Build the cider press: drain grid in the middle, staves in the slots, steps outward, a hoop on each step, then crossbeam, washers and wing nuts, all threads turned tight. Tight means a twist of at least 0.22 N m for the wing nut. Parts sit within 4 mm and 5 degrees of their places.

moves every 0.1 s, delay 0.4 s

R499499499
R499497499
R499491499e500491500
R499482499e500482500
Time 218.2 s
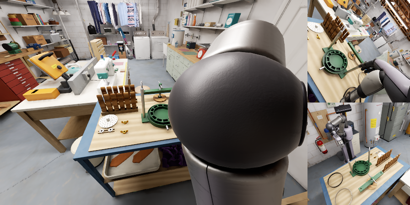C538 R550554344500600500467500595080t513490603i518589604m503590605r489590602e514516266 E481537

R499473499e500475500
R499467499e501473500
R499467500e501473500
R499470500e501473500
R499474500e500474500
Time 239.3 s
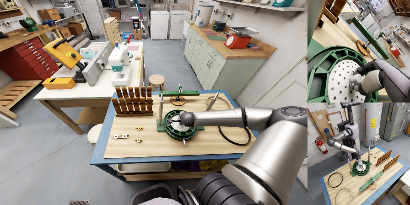C548 R543647341501600501523499597014t513525604i520551605m505552605r492536547e591561285 E484547

hold
R500499499
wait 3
R499500500t500516495i499493498m499490496
Rt500506498i499497499m500496498
Rt500499500i500501500m500501500
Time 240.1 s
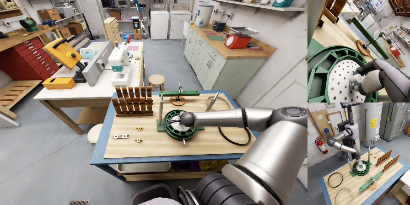C548 R543647341501600501523499597014t513525604i520551605m505552605r492536547e591561285 E484547

Rt500498500i500502500m501502500
Rt500497500i500504500m500503500
Rt500496500i500504500m500504500
Rt500490500i500511500m500511500r500499503
Rt500493500m500509500r500499504
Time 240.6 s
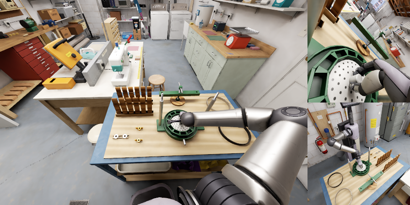C548 R543647341501600501523499597017t513523604i520552605m505554606r492536547e591561285 E484547

Rr500499504
Rt500499500r500499505
Rr500499504
Rr500499504
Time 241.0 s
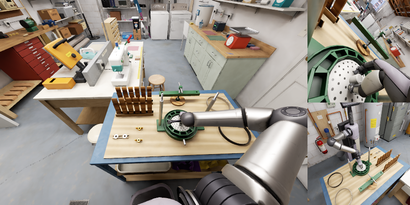C548 R543648341501600501523499597035t513515604i520562605m505563606r492535550e591561285 E484547

Rr500500502
hold
hold
R499487499500500499500
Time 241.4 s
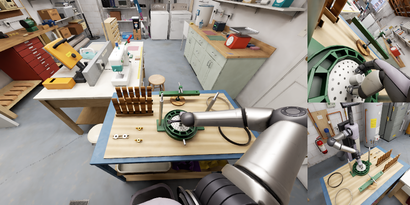C548 R543648341501600501523499597037t513514604i520564605m505564606r492533555e591561285 E484547

R499474500500500500500
R498460505499502505500
R497452512498504510500
R494447523497505516500
R491447533497506520500
R488450542498504522500
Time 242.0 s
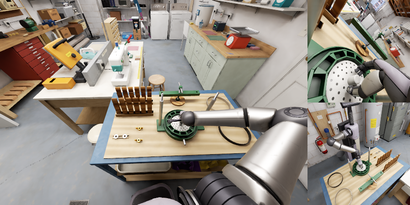C548 R543642341501600501523499597037t513514604i520564605m505564606r492534555e593560282 E484547

R485455548498501521500e487485513
R481461553499497520500e480485522
R476468556499494519500e474489530
R469477556500491517500
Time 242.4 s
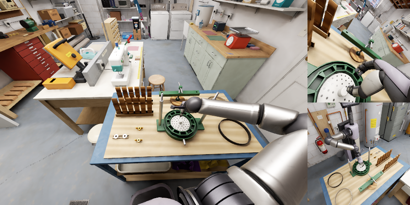C548 R540625350482598498528507596037t513514604i520564605m505564605r492534555e594557279 E484547

R461484554500490514500
R453492549500490511500
R446498544500491509500
R442504537499493508500
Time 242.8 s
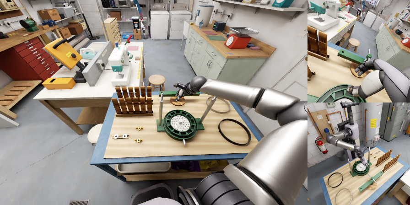C548 R533612368459591494522516596037t513514604i520564605m505564605r492534555e586552288 E484547

R439508532498494507500
R438512527498495508500
R441515523497495509500
R456518516497497509500
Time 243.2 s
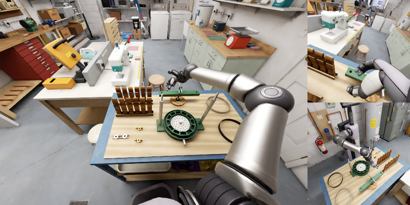C548 R515609386448584488507518598037t513514604i520564605m505564605r492534555e569555302 E484547

R473519509497498508500
R489521503498499506500
R496520500
R499515498
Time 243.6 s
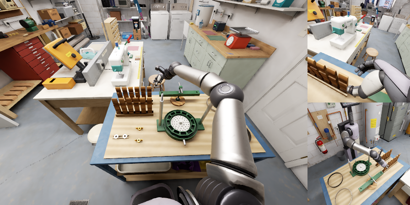C548 R497613394441579482500522598037t513514604i520564605m505564605r492534555e551565312 E484547

hold
hold
hold
R500499499
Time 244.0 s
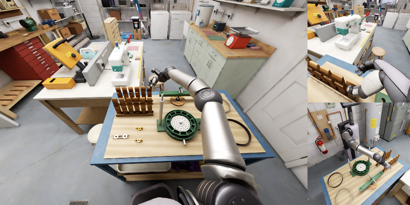C548 R492620396436574479497525597037t513514604i520564605m505564605r492534555e547571313 E484547

hold
Rt501506500i497497500m498495500
Rt501509500i499497501m498497501
Rt501508500i499493499m498493498
Ri500493499m499493498
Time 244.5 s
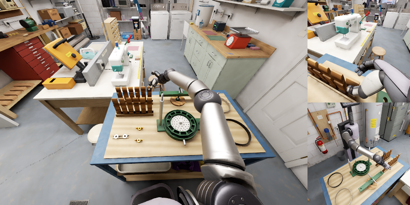C548 R492621396436574479497524597037t513514604i520564605m505564605r492534555e548571313 E484547

Ri500493499m500493498
Ri500493498m500493497
Ri500493498m500493497
Ri499493498m500493497
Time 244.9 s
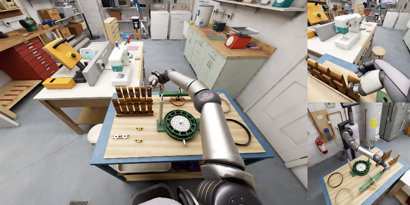C548 R492621396436574479497524597021t514523604i519557605m503557604r492534555e548571313 E484547

Ri499493498m500494498
Ri499493497m501495498
Ri499493497m501495498
Ri499494497m501495498
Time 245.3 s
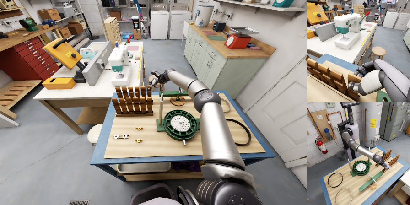C548 R492621396436574479497524597014t514523604i519550603m503549601r492534555e548571313 E484547

Ri500494497m500495498
Ri500494497m500495498
Rt500503500i500495497m500495498
Rm500495497
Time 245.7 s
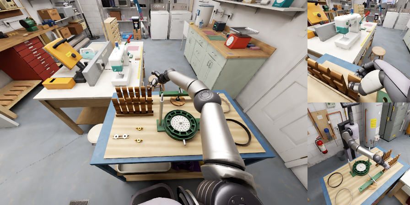C548 R492621396436574479497524597008t514522605i517542600m504544599r492534555e548571313 E484547

Rt500506500m500495497
R499498498t500507500m500494496
Rt500509499
hold
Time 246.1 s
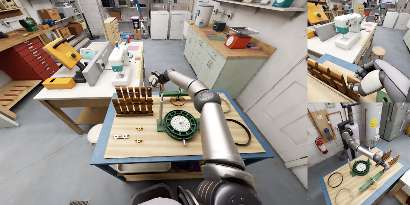C548 R492621396436574479497524597006t513520605i517538597m504540598r492534555e548571313 E484547

hold
R499487498
R500475498
R502465495500495500500
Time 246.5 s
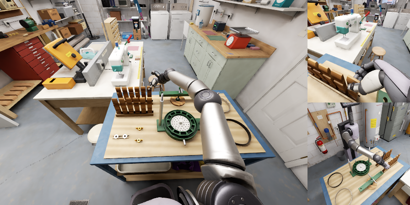C548 R492621396436574479497524597006t513519606i517537597m505539597r492534555e548571313 E484547

R506462489499490500500t500504498
R515462477498482500500e517491495
R525463465496475500500m499495496
R532466455496470499500t500508498m499495496
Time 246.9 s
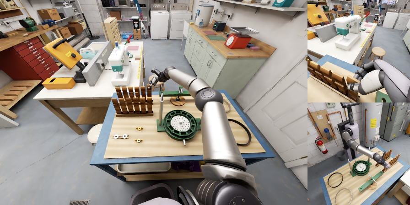C548 R492613395437574478494524597006t513519606i517537597m505539597r492534555e549568312 E484547

R535469451496468498500t501511498m499495496
R533472450496467497500t501514497
R531476452497466496500
R529481457498465496500
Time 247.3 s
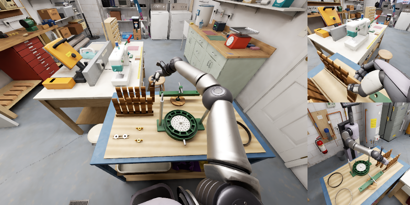C548 R500602385445574461471527592006t513518605i517536597m504537596r492534555e556564310 E484547

R526485461500465495500t499505500m500499500
R523489465501465495500t499507500m500498500
R520491469503465495500m500497499
R517494472503465496500t499507500m499496498e497499501
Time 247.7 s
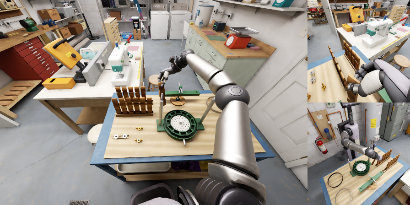C548 R512594369468574441440532573005t514519605i517537597m505537596r492534555e562560307 E484547

R515496475504466497500t499509499m499495496
R514498478505466497500t500510499m501495496
R513500480505466498500
R512500481506466499500
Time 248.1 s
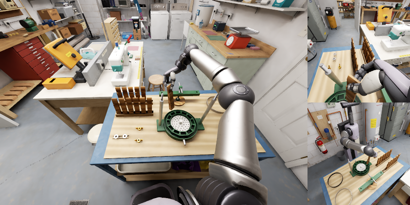C548 R520591358498577436417534544005t513519606i517537597m504537597r492534555e563559307 E484547

R511501482505466499500
R512502485505466500500t499503498m500499499
R512504487505466501500t498502498
R511505489504466502500t498500498m500499498e502491496
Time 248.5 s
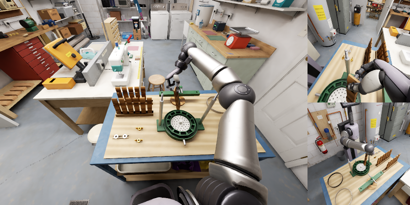C548 R526591351524580446406534509005t514519606i517538597m504536596r492534555e563558306 E484547

R511506489503466502500t499504498m501498498e501487495
R510506491502466502500t500508498e498485496
R510507493501465502500t501512498m501497498e496487497
R510508497499465502500e492487498
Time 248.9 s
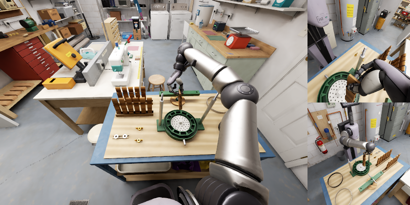C548 R531593347542584464410534473006t513518605i517537597m504537596r492534555e564557305 E484547

R511510501498465501500e488488500
R511511505496466499500t500506500m500499500e482490503
R510513509494467496500t500507500e474492506
R510513513492468493500m500498500e467495509
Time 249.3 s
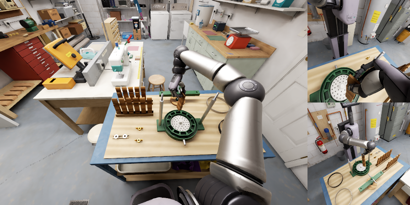C548 R535596346550585485428532439005t513519605i517537597m504537596r492534555e563552304 E484547

R509515517492468490500t500507500m501497499e462499510
R507515519492469488500t500508500m501496499e460502509
R505515518494470488500t500509499m501496497e462501507
R503514512496476491500e473499503
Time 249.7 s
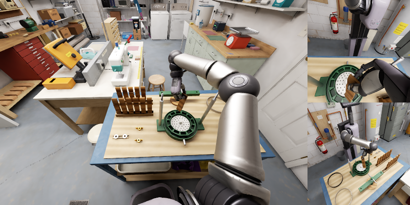C548 R540600349556583501458529414005t513519606i517538597m504537597r492534555e555549306 E484547

R502513506498483495500e485497500
R501509501500491498500
hold
hold
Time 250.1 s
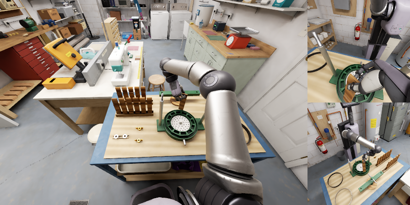C548 R543606356564576515494524403005t513520606i518538598m504537597r492534555e543549308 E484547

hold
R498499498498496501500
R499499498497492502500
R499498497495489502500
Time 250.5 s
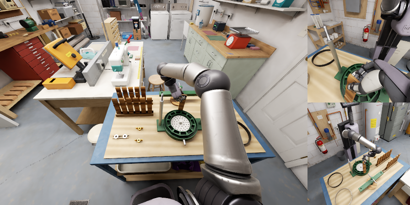C548 R543608357563575520503524403005t513520606i518538598m504537597r492534555e541548308 E484547

R499498497495489502500t499503498m500499498
R499499497494489502500
R499499498494489503500t499502498m500498498
R499499498494488502500t500505498m501497498
R499498498495489502500t501508498m501496497
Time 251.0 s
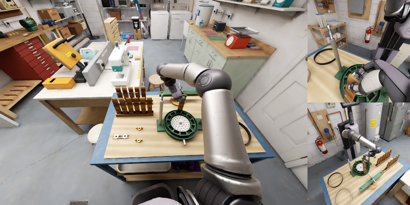C548 R543608357560577523511520403005t513520606i518538598m504537597r492534555e542547308 E484547

R499499498497492501500t501512498m500496497
R499501498
R499504498
R499506498t500505500m500500501
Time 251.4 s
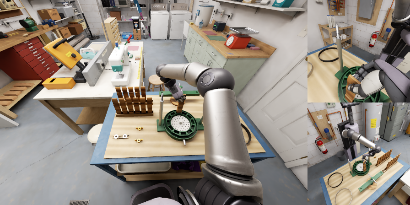C548 R543609356554580525524513404006t513518605i517537597m504536596r492534555e542546307 E484547

R499509498t500507500
R499512498m500499501
R499515498m500498500
R499516499t500508499m500497498
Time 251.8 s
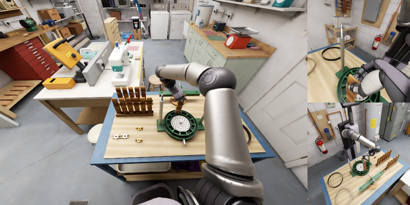C548 R543609356553581526529512405005t513519605i517537597m504536596r492534555e543546307 E484547

R499512499t500509499m500496496
hold
hold
Rt497505498m500498498
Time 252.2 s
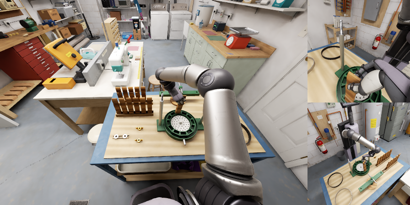C548 R542614356553581526529512405005t514519606i517537597m504537598r492534555e542548308 E484547

Rt497506498m500496498
R500500500t496507497m500495497
R500496500t496509497
R500492499t496511497
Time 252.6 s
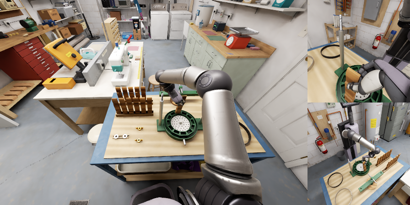C548 R542616356553581526529512405005t516519606i517537597m505537597r492534555e542549309 E484547

R499491499t496513497m500496497
hold
hold
hold
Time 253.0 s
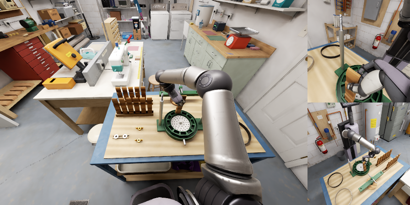C548 R543615356552581526529512405005t515519605i517537597m504536596r492534555e542548308 E484547

hold
R499500499500504498500
R499500500501508496500
R498500500501510495500
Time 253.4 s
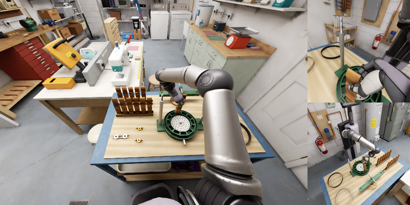C548 R542614356553581526529512405005t513519605i517537597m504537596r492534555e542548308 E484547

R498500501502510495500
R498501500501507496500
R499501499
R499503499
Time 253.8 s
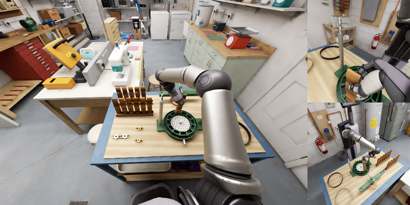C548 R543614356556580523524512404005t513519605i517537597m504537596r492534555e540550309 E484547

R499506498
R499510498
R499512498
R499514498
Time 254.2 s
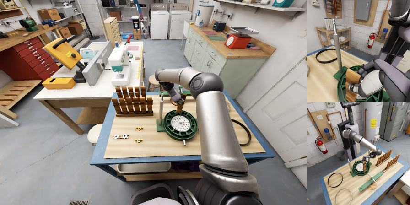C548 R543615356561577519517511402005t513519605i517537597m504537596r492534555e538552310 E484547

R499514498
R499510498
hold
hold
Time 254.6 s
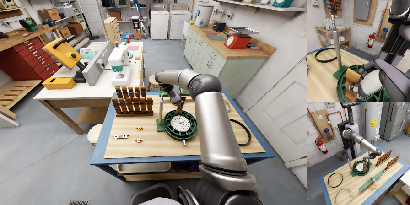C548 R542618356561577519517512402005t513519605i517537597m504537596r492534555e538554311 E484547

hold
hold
Rt496493500i500504503m500506504
Rt495486499i500506503
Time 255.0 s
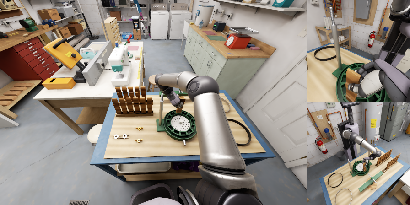C548 R542621356561577520517512402005t513519605i517537597m504537596r492534555e538555311 E484547

Ri500506503m501506504
Rt497488499i500507503m501506504
Ri500507503m500507504
R499499499t500499500i500507503m499506503
Rt500502500i500507502m499506502
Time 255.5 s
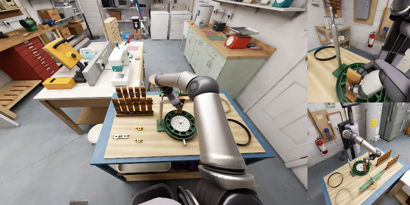C548 R542622356561577520517512402020t509509604i517542600m504542600r492534555e538555311 E484547

Ri500507502m499505501
Rt500502500m499505501
Ri500504501m499505501
Ri500502501m500504501
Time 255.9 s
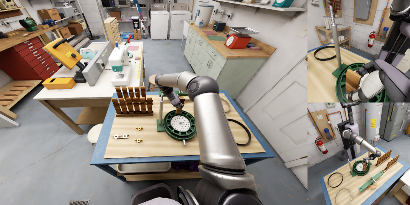C548 R542622356561577519517512402032t508505604i517550603m504549604r492534555e538555311 E484547

hold
hold
hold
hold
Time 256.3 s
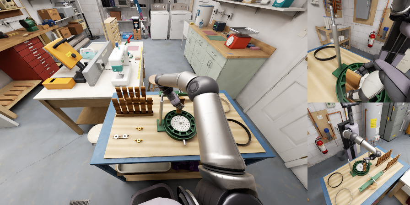C548 R542622356561577519517512402036t508507604i517556605m503555605r492534555e538555311 E484547

R499487499t504509501i502501500m502501500
R499476499500501501500t504508501
R499465498501506503500t504508500i502498499m501498499r500500499
R499462497502513505500t502504500i501501500m500501500r499500500
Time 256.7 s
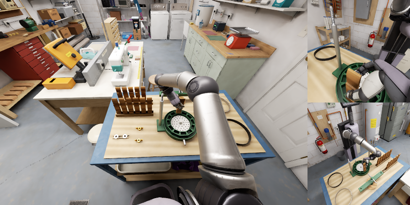C548 R542622356561577519517512402037t508507604i517556605m504556605r492534555e538555311 E484547

R499466497504521508500t501506500m500501500r500500501
R499472497505526510500t500505500r500500501
R499478497506529510500t500502500i500499500m500499500
R498482496507530510500t501507498i500496499m500496499r500500498
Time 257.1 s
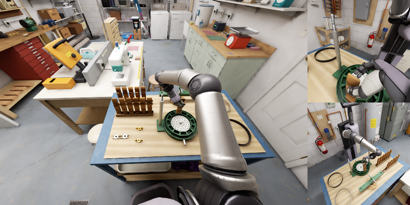C548 R542614356560578518513512402029t512515604i520556605m505556605r492534555e539551309 E484547

R498484496508531509500t500502500i500500501m500501500r500500499
R497486496508531509500i500501500m500501500
R496486496509531508500r500500501
R496487496509531507500
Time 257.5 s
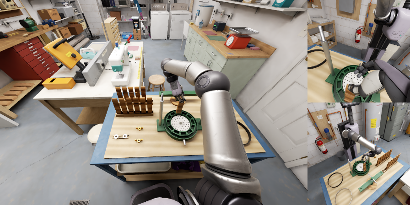C548 R542605355554584505481518403025t513519604i520557605m505557605r492534556e543549308 E484547

R495486496509531506500
R494486497509532505500
R492485498508532504500
R491484499507532503500
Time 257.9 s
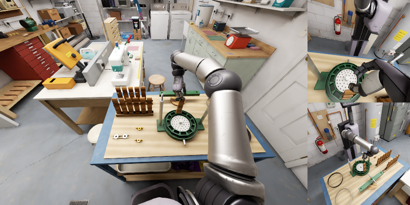C548 R541600354545589495445523420023t513521604i520557605m505557605r492534555e551546306 E484547

R488483500506532503500
R485481502504533503500
R481481506502533505500
R477481510501532506500
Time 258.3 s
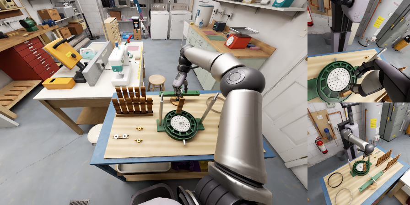C548 R538596353537592489418526449023t513521604i520557605m505557605r492534556e558542301 E484547

R471484515501532508500
R466488520501532508500
R461496524503532509500
R458503527506531508500
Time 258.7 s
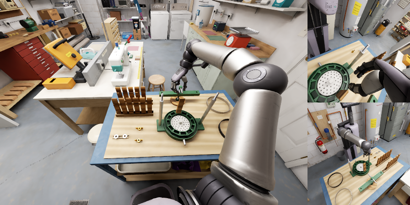C548 R533590354527594480404524485023t513521604i520557605m505557605r492534556e560538298 E484547

R456510529509531506500
R456516529511531503500
R457521529512531499500
R457524529513530497500
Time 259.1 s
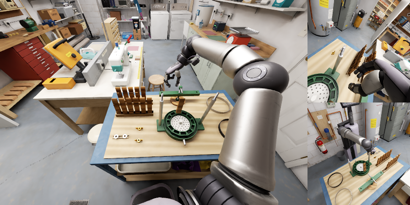C548 R519587363506597476405513528023t513521604i520557605m505557605r492534556e558537298 E484547

R458525528513530494500
R460526527512530493500
R462527526511530491500
R464527525510530489500
